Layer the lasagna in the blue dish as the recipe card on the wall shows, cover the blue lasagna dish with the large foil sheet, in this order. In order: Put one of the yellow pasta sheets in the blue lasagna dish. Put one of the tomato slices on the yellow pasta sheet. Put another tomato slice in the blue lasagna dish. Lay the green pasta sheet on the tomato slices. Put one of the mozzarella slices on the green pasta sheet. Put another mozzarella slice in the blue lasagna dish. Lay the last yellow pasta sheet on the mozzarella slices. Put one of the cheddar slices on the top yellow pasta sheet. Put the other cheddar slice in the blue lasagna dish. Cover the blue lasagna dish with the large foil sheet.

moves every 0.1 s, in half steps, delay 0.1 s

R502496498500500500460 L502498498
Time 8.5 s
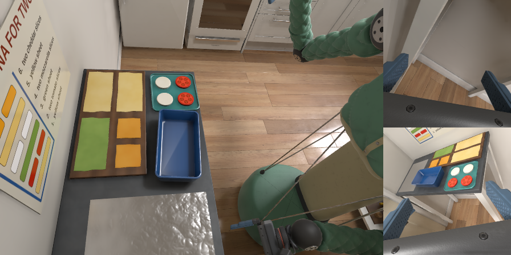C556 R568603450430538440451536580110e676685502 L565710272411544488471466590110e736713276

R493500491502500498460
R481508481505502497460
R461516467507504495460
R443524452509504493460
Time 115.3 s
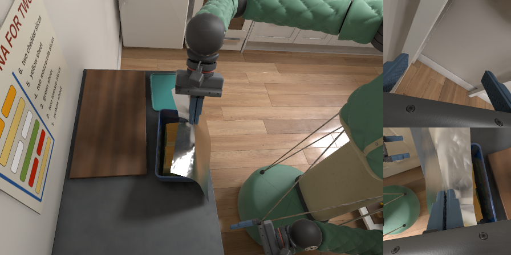C556 R517631336501589454400501498002e558621474 L564710272411545488471466590110e736713276

R442528497
R446536498
R454542497
R462546498
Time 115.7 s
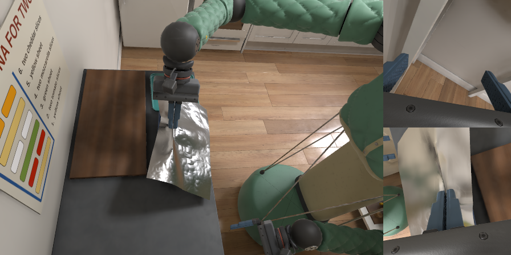C556 R504639336501589454400501498002e557623470 L564709272411545488471466590110e736713276

R472544498
R482540499
R488536498
R492538499
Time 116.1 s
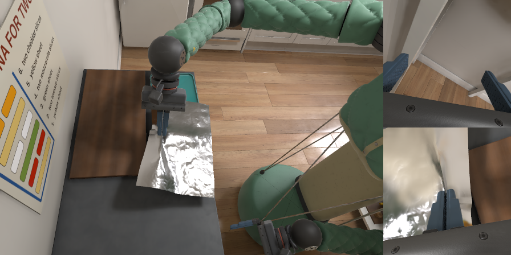C556 R498649336501589454400500498002e557627468 L564709272411545488471466590110e736713276

R494536499
R496530499500500500512
R498516498
hold
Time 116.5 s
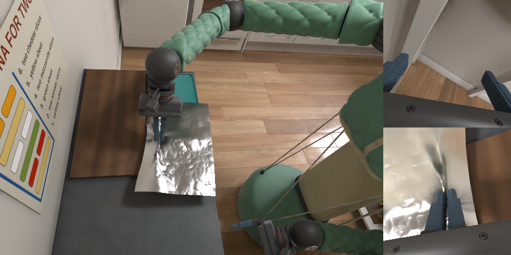C556 R496656336501589454400501498014e558630468 L564709272411545488471466590110e736713276

hold
hold
hold
R502482498
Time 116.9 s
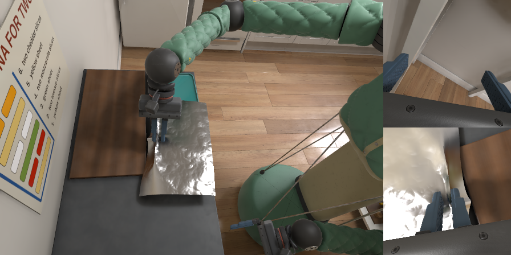C556 R496657336501589454400500498014e558631468 L564709272411544488471466590110e736713276

R502464500
R504444501
R505428505500500500540
R508422515502506500540
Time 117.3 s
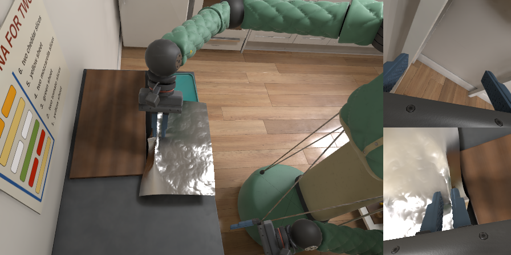C556 R496648336501589454400500498014e557628468 L564709272411544488471466590110e736713276

R511424530502514500540
R519428549502522500540
R522436566502526500540
R525438575502530500540
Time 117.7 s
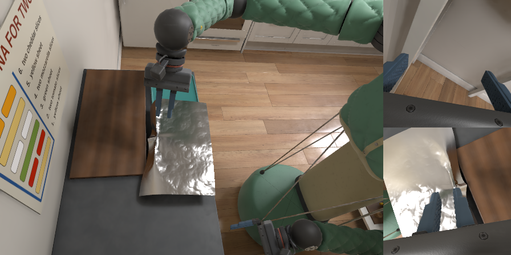C556 R499633344495589455401500510030e558620473 L564710272411544488471466590110e736713276

R527440575502530500539
R524446569502528500500
R521450562502526498500e528468551
R517462547502520498500
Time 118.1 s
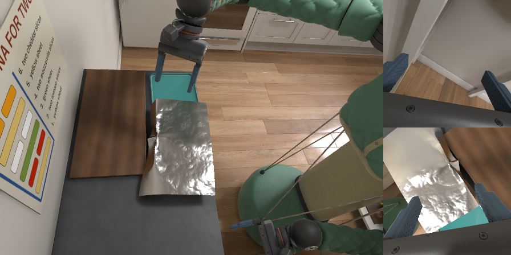C556 R504621360486590458405499532080e565614487 L565709272411544488471466590110e736713276

R511474530502512500500
R506486515500506500500
R504492503500502500500
hold
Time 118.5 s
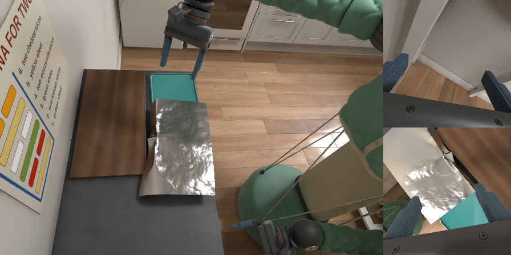C556 R505617367483590460408500539080e569610494 L564709272411544488471466590110e736713276

hold
hold
hold
hold
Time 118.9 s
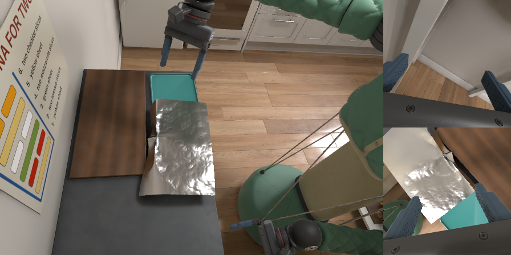C556 R506617367482590460408500539080e569609494 L564709272411544488471466590110e736713276

hold
hold
hold
hold
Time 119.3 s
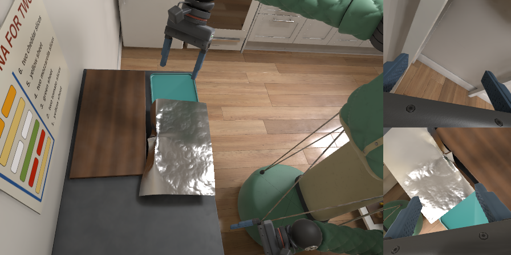C556 R506617367483590460408500539080e569609494 L564709272411544488471466590110e736713276

done
